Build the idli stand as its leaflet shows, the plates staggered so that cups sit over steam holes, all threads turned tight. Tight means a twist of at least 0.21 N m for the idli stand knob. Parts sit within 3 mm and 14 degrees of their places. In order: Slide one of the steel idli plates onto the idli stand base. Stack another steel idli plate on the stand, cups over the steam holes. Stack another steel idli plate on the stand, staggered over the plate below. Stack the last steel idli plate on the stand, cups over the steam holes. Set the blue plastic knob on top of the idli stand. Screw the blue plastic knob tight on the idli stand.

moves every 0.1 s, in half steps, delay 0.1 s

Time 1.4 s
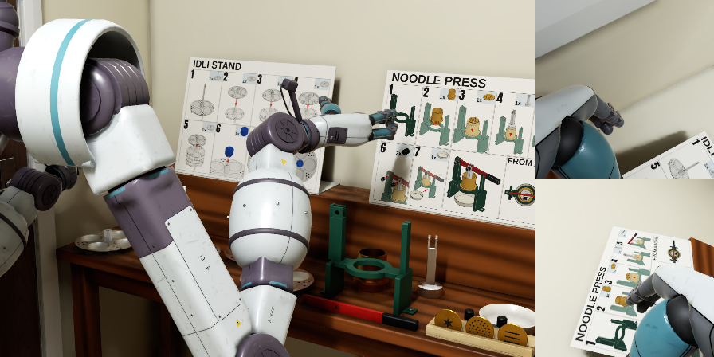C514 R548565647526487596595520477119t521486652i530630654m506630655e494649523 L410596711589483543543500410119t521513652i530370654m506370654e321663578

hold
B498498500
B494494500
B488487500
B482480500
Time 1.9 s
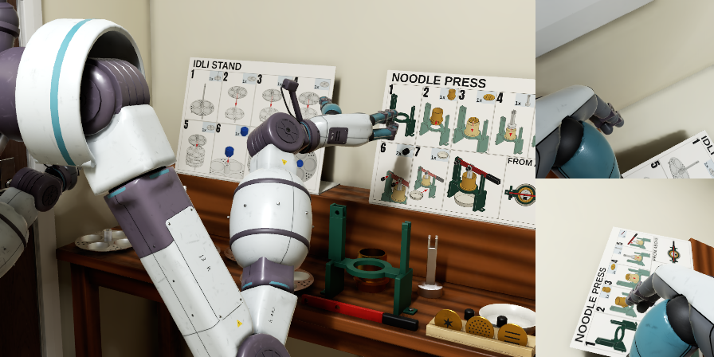C514 R549565646526487596595520477119t521486652i530630654m506630655e495649522 L411597710589483543543500410119t521513652i530370654m506370654e322663577

B476474500
B471470500
B468466499
B466464499
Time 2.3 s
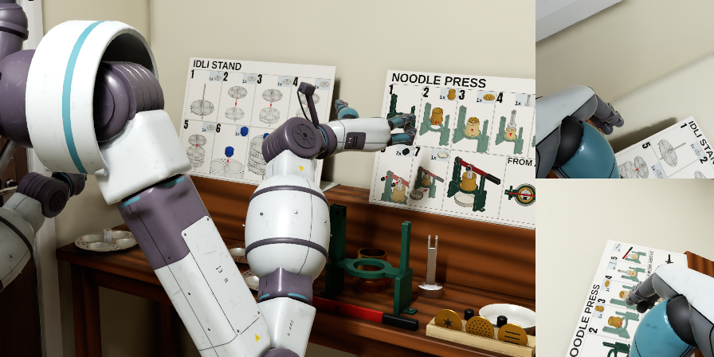C514 R557565633526487596595520477119t521486652i530630654m506630655e501649511 L419597696589483543543500410119t521513652i530370654m506370654e328663566

B465463500
B465463500
B467464500
B469467500
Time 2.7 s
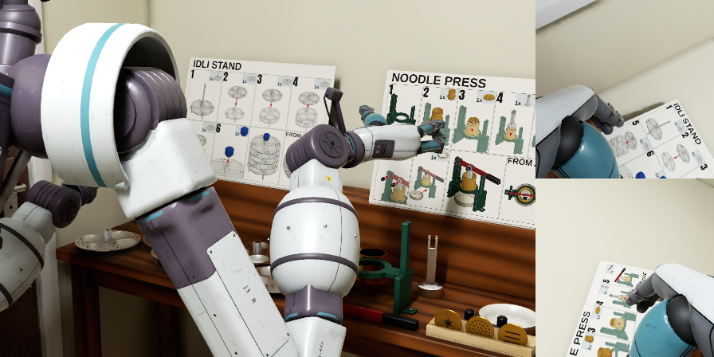C514 R568565615526486596595520477119t521486652i530630654m506630655e512649493 L429596678589483543543500410119t521513652i530370654m506370654e339663548

B473472500
B478477500
B483482499
B489488500
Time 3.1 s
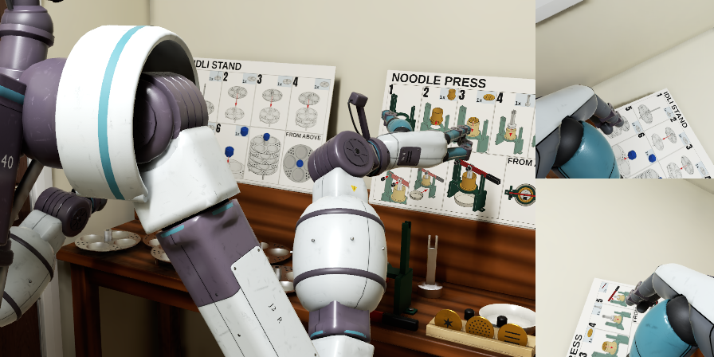C514 R575565601526486596595520477119t521486652i530630654m506630655e520649479 L437596664589483543543500410119t521513652i530370654m506370654e348663533

hold
hold
hold
hold
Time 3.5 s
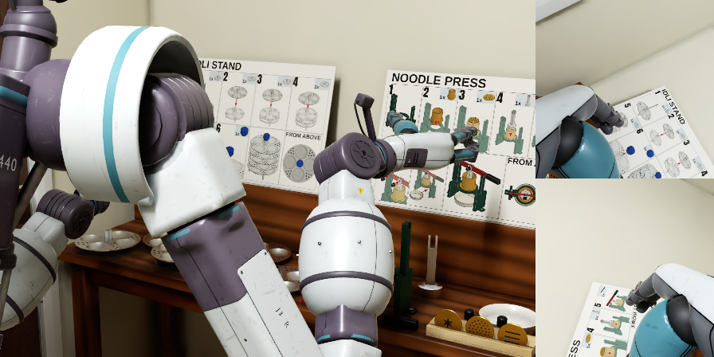C514 R577565599526487596595520477119t521486652i530630654m506630655e522649475 L439596663589483543543500410119t521513652i530370654m506370654e350663530

hold
hold
hold
hold
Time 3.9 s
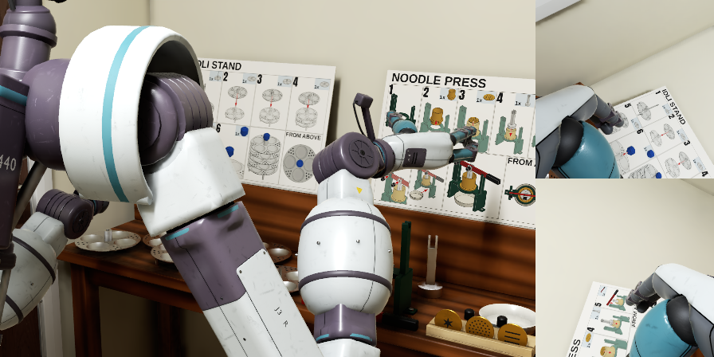C514 R577565599526486596595520477119t521486652i530630654m506630655e522649475 L439596662589483543543500410119t521513652i530370654m506370654e349663530

hold
R500492500e462520533 L500492500e516498492
R501472497502500499500e391540598 L500472500502500499500e547486480
R500450496504500500500e342532648 L500448500e567468472
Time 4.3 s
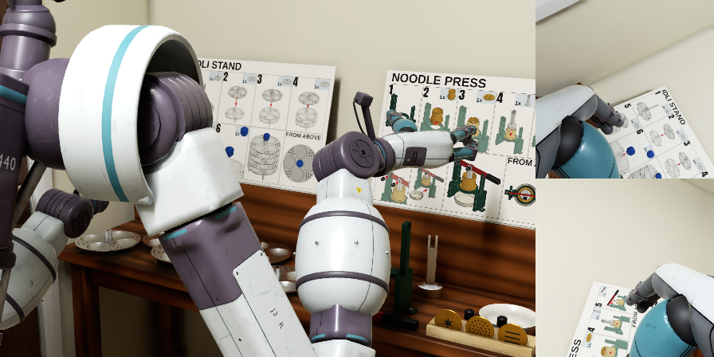C514 R577564599526487596595520477119t521486652i530630654m506630655e520651477 L439595663589483543543500410119t521513652i530370654m506370654e351663530

R499436498e336500664 L499436503502500499500e573454473
R499438498502502499500e349468655 L498438501503500501500e569448474
R499448498e366450633 L500448500e559450473
R502464499e376438608 L501464497498500501500e549450472
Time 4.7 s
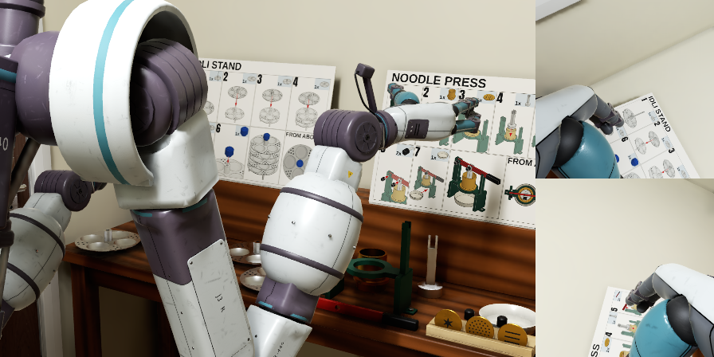C514 R577551599525484595595520478119t521486652i530630654m506630655e490652508 L438582663589481542543502410119t521514652i530370654m506370654e364655525

R503484501498502501500e380432584 L501486497496500500500e538452467
R500506504497502502500e397446566 L500510500494500501500e531468467
R500514504e440474540 L500518500e520488478
Re478496518
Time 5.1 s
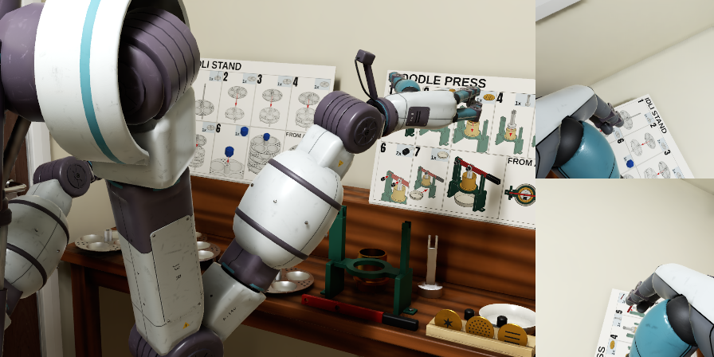C514 R576548599526486596595520477119t521486652i530630654m506630655e467639526 L438580663589483542543500410119t521514652i530370654m506370654e373646520

R502498499500500500500
hold
hold
Li499500500m500508500
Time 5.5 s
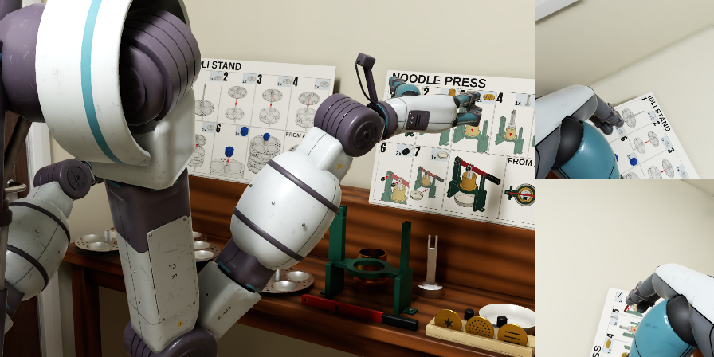C514 R577550599526487596595520477119t521486652i530630654m506630655e465639527 L439581663589483543543500410119t521514652i530370654m506370654e374646518

Li496500500m500532494
Li493500499m501561471
Li493500499m502563446
Lm502538453
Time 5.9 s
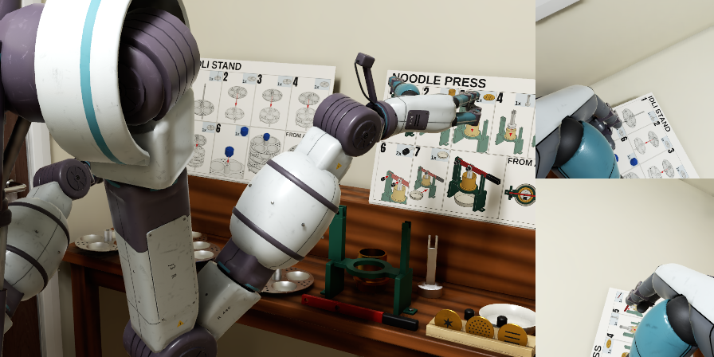C514 R577549599526487596595520477119t521486652i530630654m506630655e465639527 L439581663589483543543500410097t521514652i524371653m506421636e374646518

R500498500
Lm501503491
Lm501501493
hold
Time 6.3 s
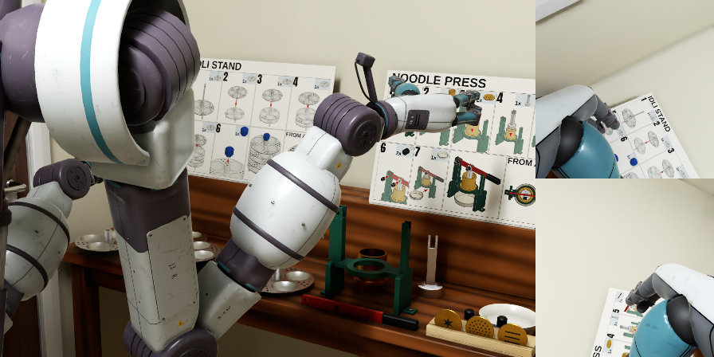C514 R577549599526486596595520477119t521486652i530630654m506630655e465639527 L439581663589483543543500410085t521514652i522371653m508445597e374646518

Rm500499500 Lm500500497
Ri497500500m500482500
Ri494500500m500450485
Ri493500499m502434457
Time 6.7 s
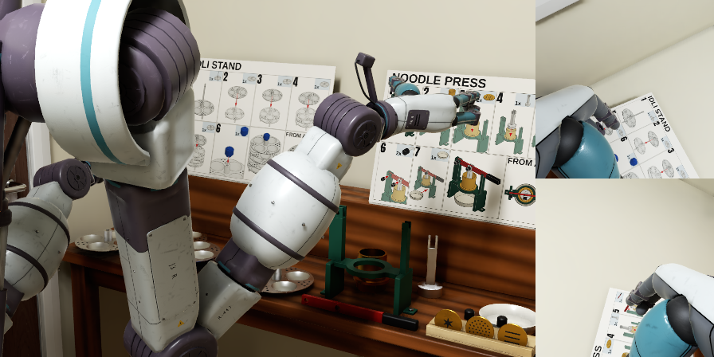C514 R577549599526486596595520477117t521486652i528629654m506618655e465639527 L439580663589483543543500410085t521514652i522371653m509446593e374646518

Ri495500499m503448443
Rm503476457
hold
Rm500499494
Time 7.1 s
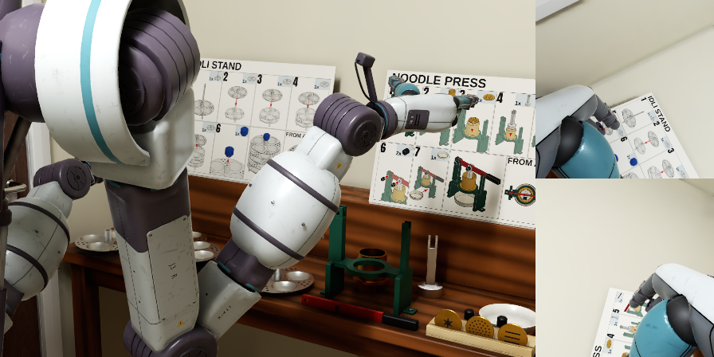C514 R577549599526486596595520477085t521486652i522629653m509555596e465639527 L439580663589483543543500410085t521514652i522371653m508446593e374646518

hold
Rm500500499
R490500506497500499500t500503501i499490502e501502494 L499500498499500503500t500497501i500510502
R467502523493498500500t500506501i499487502e510510475 L494502499497498507500t500494501i500513502e496500500
R441504541487496498500t500509501i500485501e524516455 L490502495493498511500t500491501i500514501e489502502
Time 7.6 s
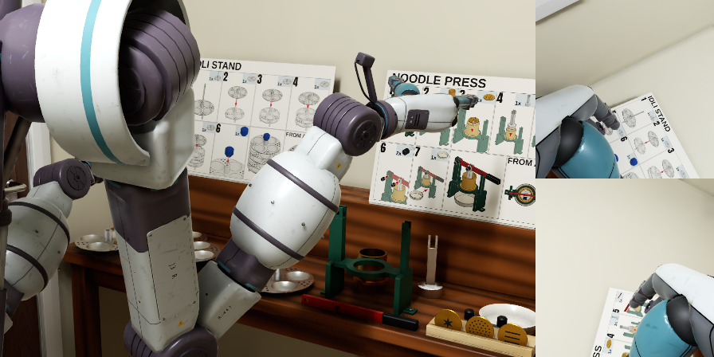C514 R576549599526487596595520477084t522487652i522627653m509555593e465639527 L439581663589484543543500410084t522513652i522373653m508446593e374646518

R421506554483492499500t500510500i500488500e538518443 L486504492491496515500t500490500i500511500e478502507
R410506560482492497500t499510500i500489500e557514444 L482506490488496519500t500490500i500510500e467502511
R405508564480490498500t500510500i500490500e574508449 L480506491487496520500t500490500i500510500e457502517
R405510566480490498500t500510500i500490500e590500458 L483506492487496520500t500490500i500511500e452500525
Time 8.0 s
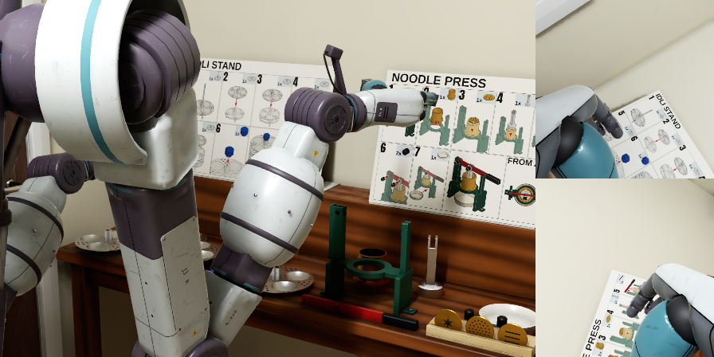C514 R561551609523497597596516478062t522499653i521609654m509555593e471642518 L436582661589495545545499411062t522501653i522390654m508446593e370647519

R405508566478490499500t500511500i500490500e604490473 L483504492488496522500t500489500i500511500e446498531
R405508566478490499500t500511500i500489500e614480490 L483508492488496522500t500489500i500511500e440496535
R406508565477488498500t500511500i501489500e616470508 L483506492488496522500t500488500i501511500e435494543
R406512565477488498500t500511500i501490500e579470533 L483508492488498522500t500489500i501510500e434492548
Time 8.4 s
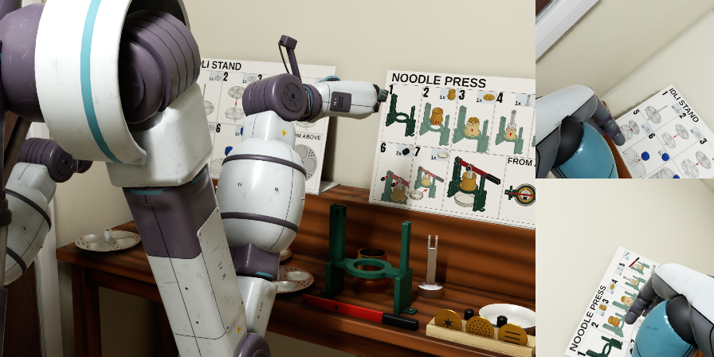C514 R542553622518510598597513481043t521512653i521596654m509555593e489641512 L432584659587512548548498413043t522488653i522404655m508446593e359646524

R407508567478488499500t500510500i501496500e548468555 L483504492488498522500t499490500i500505500e432486554
R404508569478490499500t500510500i500497500e532466567 L482508494485496521500t500490500i500504500e438484552
R405506566477490498500t500499500e513468574 L482506494487496520500t500501500i500502500e459486547
R405508566477490498500t501509498i502486497m500500498e520462577 L482510494486496523500t501490498i502514497m500500498
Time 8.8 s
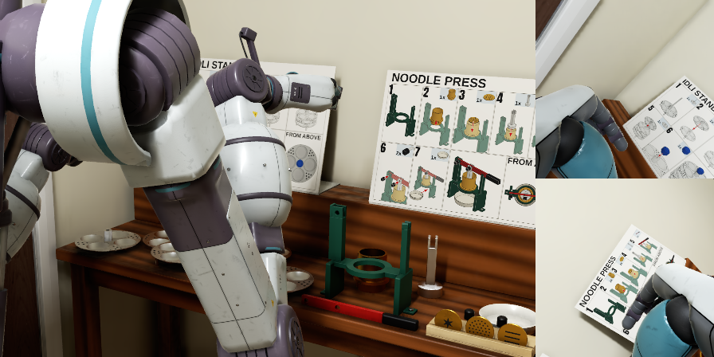C514 R522555636512524596599509485026t521525653i523587654m509555593e501634522 L429586658582529548551497414025t521475653i522413655m509446593e347644534

R406508565478490499500t500501500i500499500m499500500e512462580 L481512493486498523500t500499500i500501500m500500499
R408504564480490498500t500504500m500500501e490464582 L480510494488498522500t500496501m500500501
R406508565478490499500i500502501m500500501e461472581 L475520497485498521500t500496500i500501500m500500501
R403506567478490499500t501515497i502486497m500500497e451470580 L468524501485496521500t501482496i502516496m500500496
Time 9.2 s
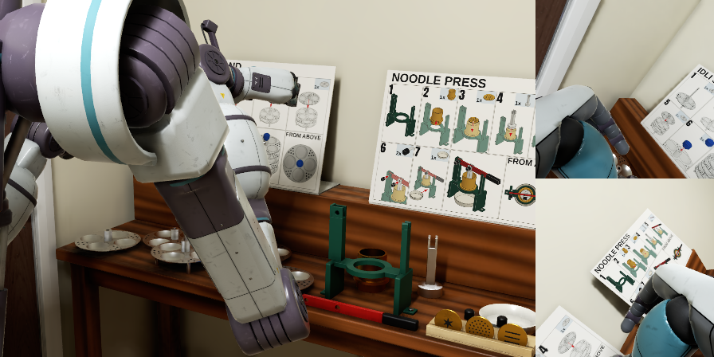C514 R503558648508537592599505490020t522528653i523583654m508555593e501627538 L425589656576545547554497416019t522471653i523417654m509446592e343642540

R403504567480490498500t500501500i500501500m500500499e447466578 L464524506488496522500t500499500i500498501m499500500
R407514567480490498500t500499501i499506501m500500501e446470569 L460534508488496522500m500500501
R412524567478490499500t499494502m500500502e445472560 L457538510488496522500t499509502
R416532566480492498500e448474549 L454538512487496520500i499496500
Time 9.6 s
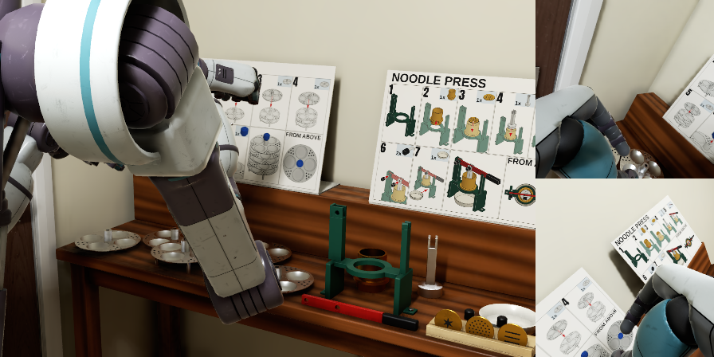C514 R483561662503550586600503495015t522533653i523582654m509554592e491621553 L417596657566560545557498418013t522466653i523419655m508446592e338640545

R422546565480492498500e452480537 L450542515488498519500
R432566561480492498500e459492521 L448548516487498517500
R443578556483492499500e466500509 L450546517489498516500
R455586552486492500500e488498503 L452540518491496515500
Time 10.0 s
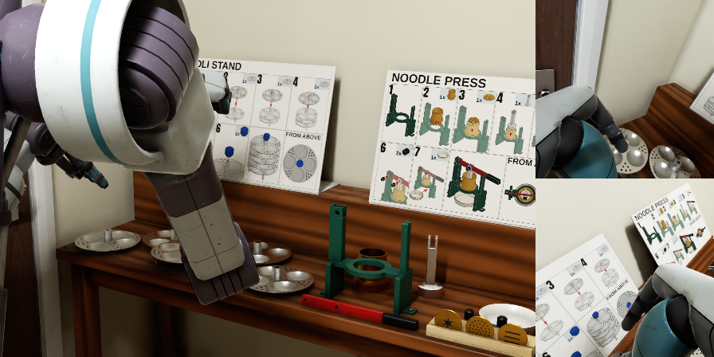C514 R467570675500562578600501500019t521530654i523585655m509555593e481617561 L407605660557572540559499419018t521469653i523415655m509446593e331638546

R464598548486494500500e514496503 L455542514491496515500
R472600546487494498500e513498502 L459536514492498514500
R475604544487494498500e496504498 L469530510495498510500
R472602546488494500500e485504498 L478520509497498507500
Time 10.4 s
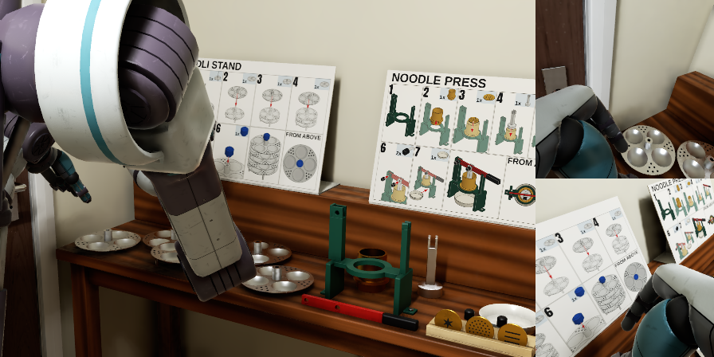C514 R459589685498570571600499504019t521530654i523585655m509555593e480616562 L397614663548580536561500421018t521469653i523415655m509446593e325636547

R469600545487494501500e501490509
R471602544487494501500e507484515
R474602545488494500500e504482518
R474606545488494500500e505478523
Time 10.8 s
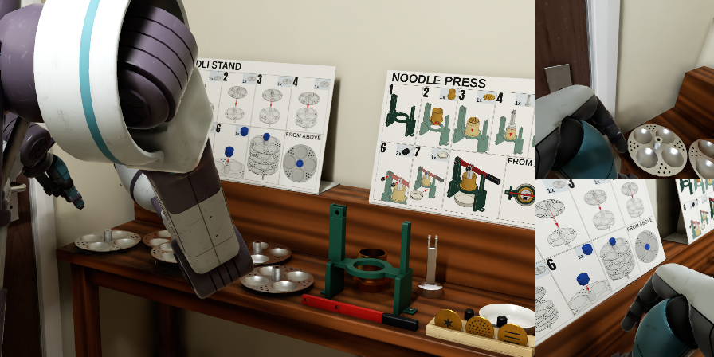C514 R452610694496576564600499508019t521530654i523585655m509555593e479615564 L394616664546581536561500421018t521469653i523415655m509446593e323635547

R472602546486494500500e509466534
R474594542486494500500e506462536
R477580535488494500500e507460534
R484558524494496501500e510466527
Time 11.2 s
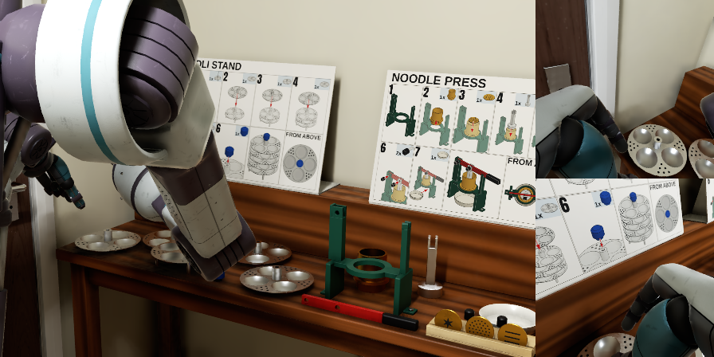C514 R447631703495582557599499511019t521530654i523585655m509555593e479608571 L394617664545582536561500421018t521469653i523415655m509446593e323636547

R495528510e510478515 L499500498
Re507494503
R502498499
hold
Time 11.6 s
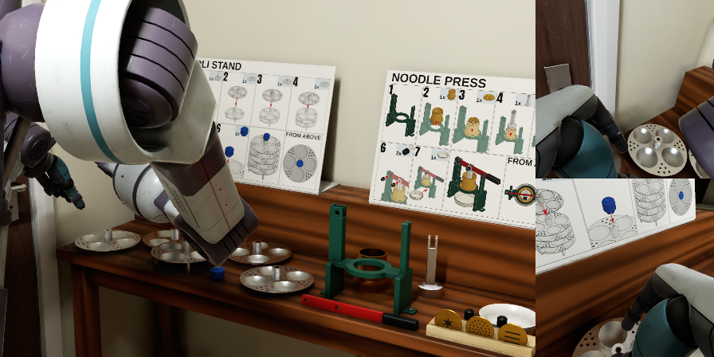C514 R445639706494584554599499513019t521530654i523585655m509555593e480604575 L394617664546582536561500421018t521469653i523415655m509446593e323635547

R500510504
R503532512e503492508
R505550516t500505500i500498500e506486513
R506552510t500507499i500495500e503492508
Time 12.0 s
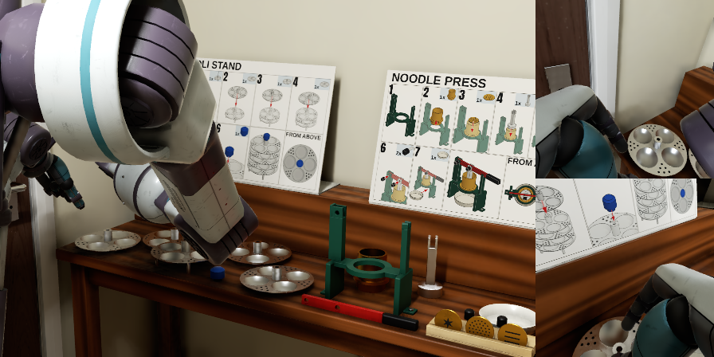C514 R445641706493584554599500513019t521530654i523585655m509555593e480603575 L394617664546582536561500421018t521469653i523415655m509446593e323635546

R503540505i501491500
R500520500t500505500i500496500
R500506500i501495500
Rt500503500 L500500500
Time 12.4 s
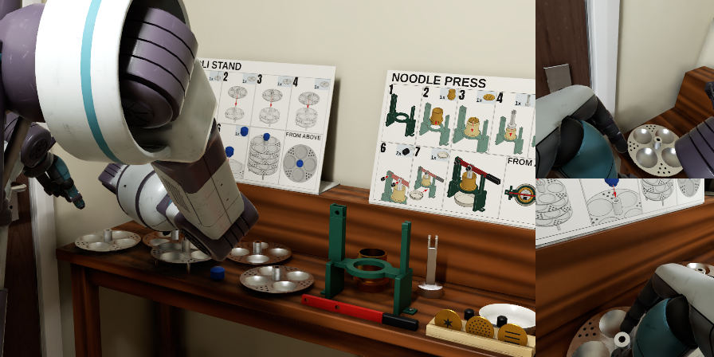C514 R446650708493584554599500513009t521537653i523578655m508555593e479602576 L394617664546582536561500421018t521469653i523415655m509446593e323635547

Rt500501500i500498500
Rt500505498i500495498m500500498
Rt501510497i501491497m500499496
Rt501511497i502490497
R499498498m500500496
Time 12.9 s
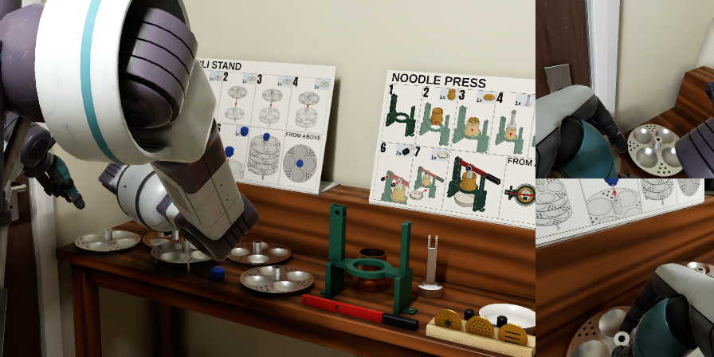C514 R446650708493584554599500513005t522540653i524575654m509554591e480602576 L394617664546582536561500421018t521469653i523415655m509446593e323635547

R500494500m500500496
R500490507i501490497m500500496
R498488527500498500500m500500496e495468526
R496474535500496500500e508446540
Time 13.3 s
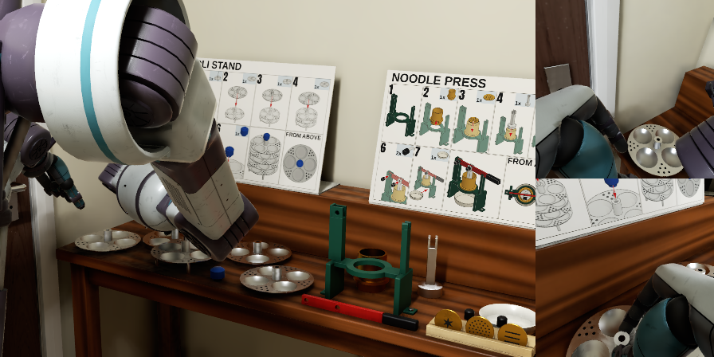C514 R446649708493584554599500513004t521540653i524575654m509554586e479602576 L394617664546582536561500421018t521469653i523415655m509446593e323635547

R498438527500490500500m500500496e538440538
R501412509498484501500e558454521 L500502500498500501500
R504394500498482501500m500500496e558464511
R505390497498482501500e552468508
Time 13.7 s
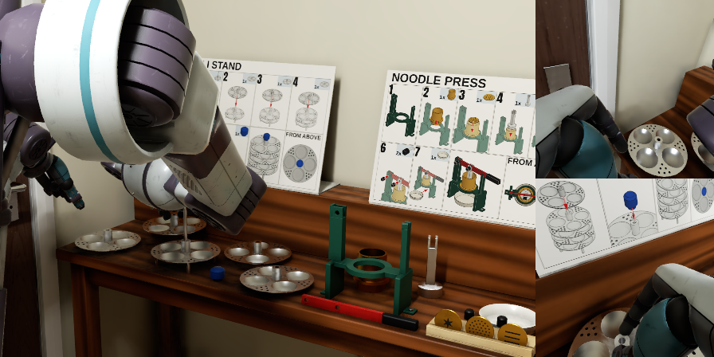C514 R445638714490584554598499519004t521540653i524575654m509554582e485592582 L394617664545582535561500421018t521469653i523415655m509446593e323635547

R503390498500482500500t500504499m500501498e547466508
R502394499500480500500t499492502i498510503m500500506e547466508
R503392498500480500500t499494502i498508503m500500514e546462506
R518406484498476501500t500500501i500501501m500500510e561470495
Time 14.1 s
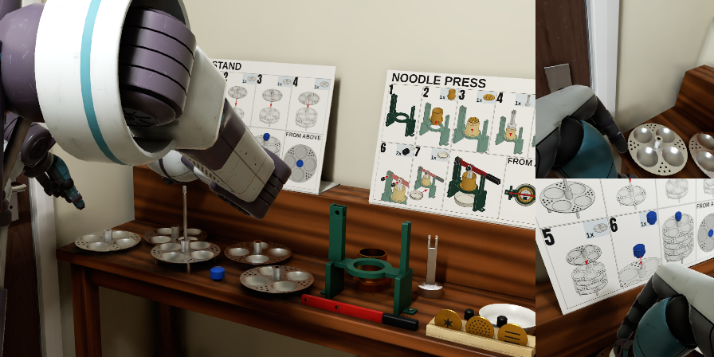C514 R445616713483584552595499531000t522548651i525568652m509555580e495585584 L394617664545582535561500421018t521469653i523415655m509446593e323635547

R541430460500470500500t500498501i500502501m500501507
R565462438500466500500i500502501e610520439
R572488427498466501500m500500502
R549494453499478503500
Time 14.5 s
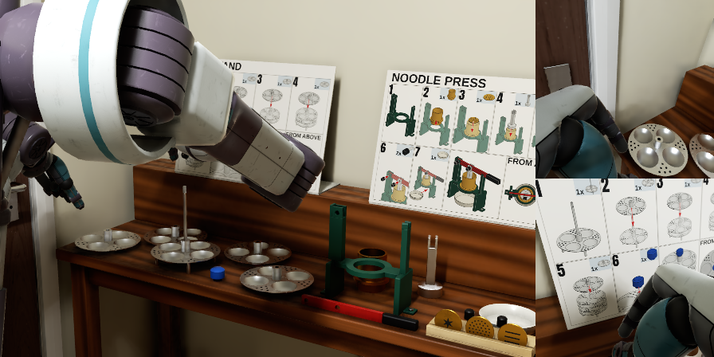C514 R452601706474584548587499549001t522543653i524574655m509555592e512583579 L394617664545582535561500421018t521469653i523415655m509446593e323635547

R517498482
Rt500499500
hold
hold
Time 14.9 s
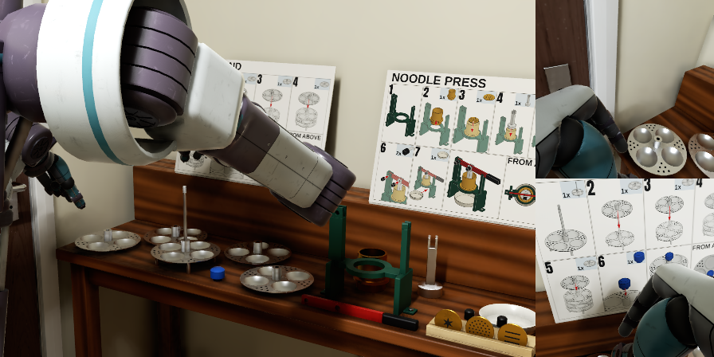C514 R457600700469584545582500557003t521542653i524575655m509555593e521585572 L394617664545582535561500421018t521469653i523415655m509446593e323635547

hold
R495524503500508500500t500499500
R484550512500518500500t500496500i499504499
R471578518500526500500t500492500i499507499
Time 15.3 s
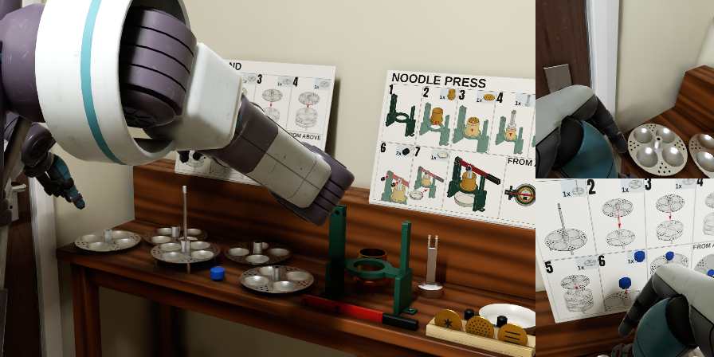C514 R458601700470584546583500555003t521541653i524575655m509555593e520585572 L394616664545582535561500421018t521469653i523415655m509446593e323635547

R470586523500530500500t500491500i499509499e431530517
R469592522500532500500i499507500e423526520
R473594521500534500500e417524521
R472594520500534500500e408524519
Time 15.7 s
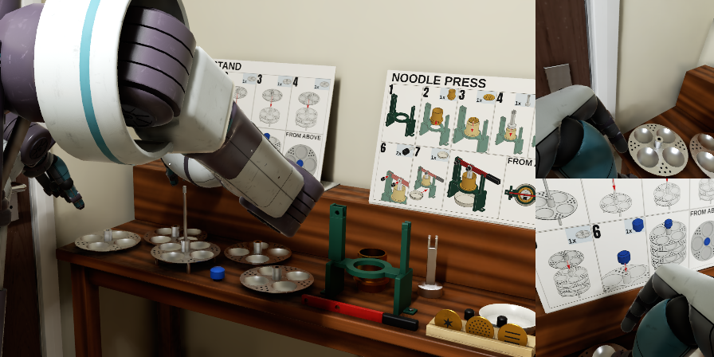C514 R452618705478584550592501538017t521532653i523584654m509555593e506592575 L394617664545582535562500421018t521469653i523415655m509446593e323635547

R472590522501532497500e407518520
R474574519501526497500e417510518
R480558513501520497500
R492530505502512499500
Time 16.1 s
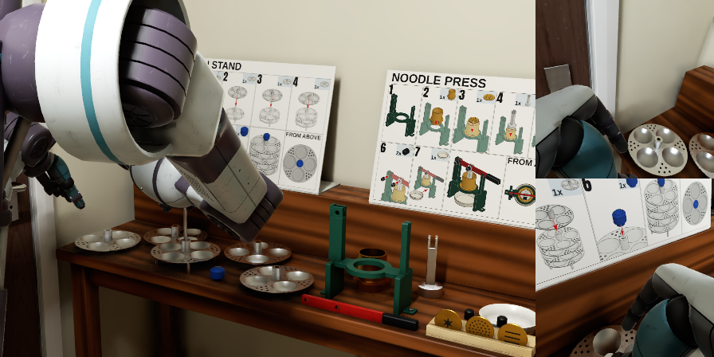C514 R447636709490584553598501518018t521531653i523585654m509555593e489595579 L394617664545582535562500421018t521469653i523415655m509446593e323635547

hold
R502502499
hold
R498504504
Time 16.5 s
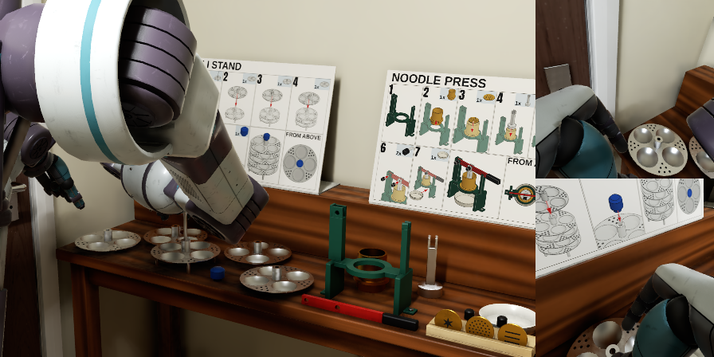C514 R446640710493584554599500513018t521531653i523585654m509555593e484596580 L394616664545582535561500421018t521469653i523415655m509446593e323635547

R497520514
R496540524t500502500i500499500e479484515
R497548521t500505500i500496500e486478518
R500542512500500500500i501493500e495478515
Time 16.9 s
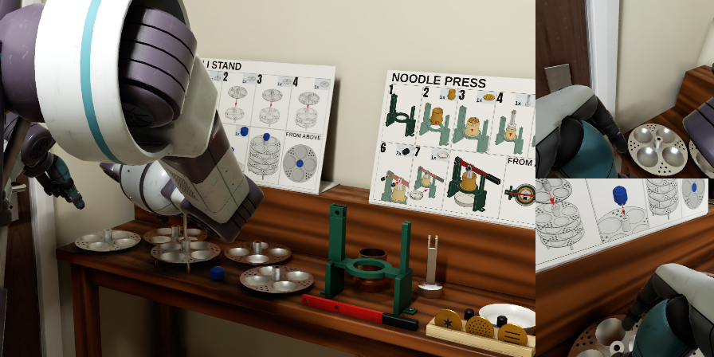C514 R446644712493584554599500513018t521532653i523585654m509555593e481595581 L394617664545582535561500421018t521469653i523415655m509446593e323635547

R499528503t500504500i501491500e500490507
Rt500503500i500496500
Rt500503500i500496500
Rt500503500
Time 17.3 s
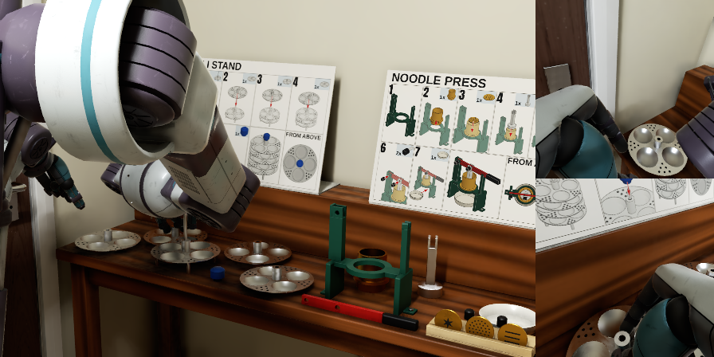C514 R446650714493584554599500513008t521537653i524577655m509555593e481592583 L394617664545582535561500421018t521469653i523415655m509446593e323635547

R500500500t500504500
Rt500503499i500497499m500500499
Rt501507498i501493498m500500496
Rt501510497i502489497
R500496500m500500496
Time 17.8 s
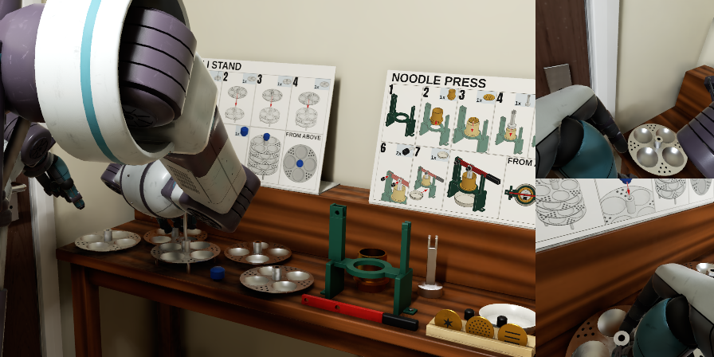C514 R446650714493584554599500513005t521539653i524575655m509555590e481592583 L394617664545582535561500421018t521469653i523415655m509446593e323635547

R500488500t501510497i502489497m500500496
R500462500500496500500t501511497m500500496
R502434499500490500500m500500496
R504408500500486500500m500500496e550474504
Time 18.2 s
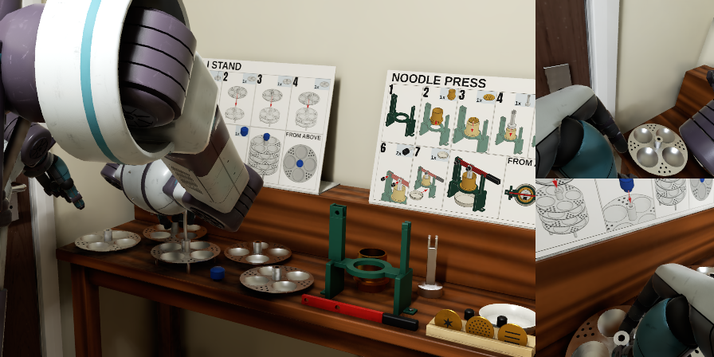C514 R445645714492584554599500515004t521540653i524575655m509555586e482592583 L394617664545582535561500421018t521469653i523415655m509446593e323635547

R504394500500484500500e554466507
R503386501500482500500m500500496e553462509
R500390500498480501500e549462507
R503390501498480501500e546460509
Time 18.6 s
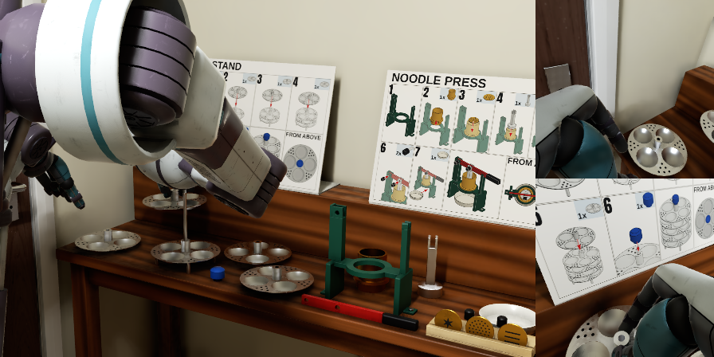C514 R446624714486584553597500526005t521540653i524575655m509555581e492586584 L394617664545582535561500421018t521469653i523415655m509446593e323635547

R508388497500480500500m500501498e548460505
R527408476500476500500e576474486
R548434452500470500500e598500458
R570466431500466500500
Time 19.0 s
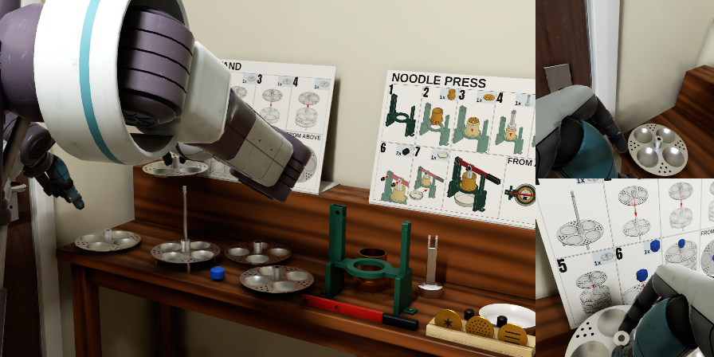C514 R448604711478584550591499541005t521540653i524575655m509556579e503579585 L393617664545582535561500421018t521469653i523415655m509446593e323635547

R579486423501464502500
R584498419499464503500
R580500417499462503500e623502402
R579498418498462501500e619490400
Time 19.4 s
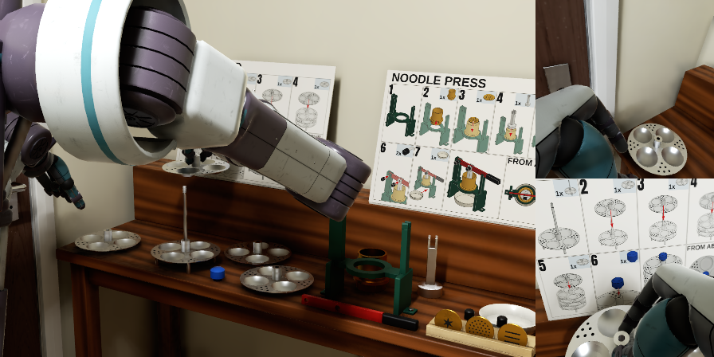C514 R463601695467584543579500562005t521540653i524575655m509556578e527582569 L394617664545582535561500421018t521469653i523415655m509446593e323635547

R579500418500464500500e611484398
R581500419499464503500e603480393
R581500419499464503500e597472390
R581496419499464503500e588462391
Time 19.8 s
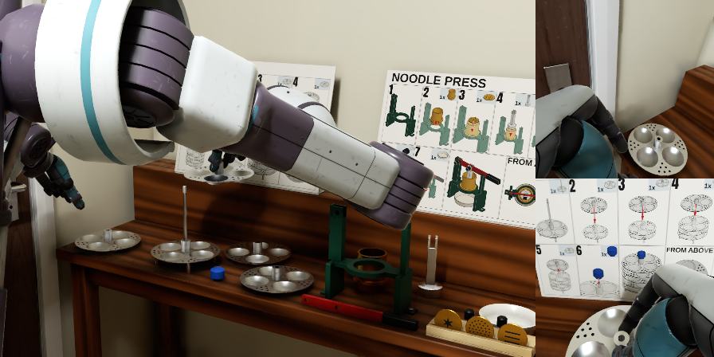C514 R479601678457584533561499579005t521540653i524575655m509556578e550580549 L394617664545582535561500421018t521469653i523415655m509446593e323635547

R576500422498464501500e578460395
R567500433498470501500e561462413
R551502449499476503500e545470432
R530500472499486503500t502511498
